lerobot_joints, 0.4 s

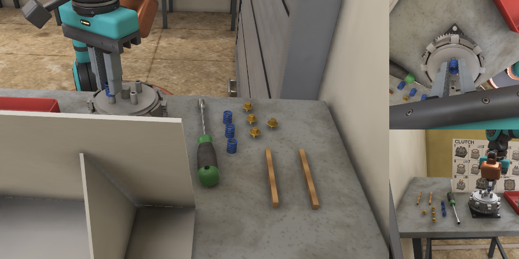R joints -18 -5 110 0 75 -128, 576 162 111, 0 0 -100, -57 -82 0, 16. Camera 1064 285 391, -79 2 -61, 3 100 0
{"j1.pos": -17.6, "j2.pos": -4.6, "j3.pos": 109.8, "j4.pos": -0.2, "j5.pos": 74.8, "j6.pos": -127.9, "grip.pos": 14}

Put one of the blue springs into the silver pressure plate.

{"j1.pos": -17.5, "j2.pos": -4.3, "j3.pos": 111.0, "j4.pos": -0.2, "j5.pos": 73.2, "j6.pos": -128.0, "grip.pos": 0}
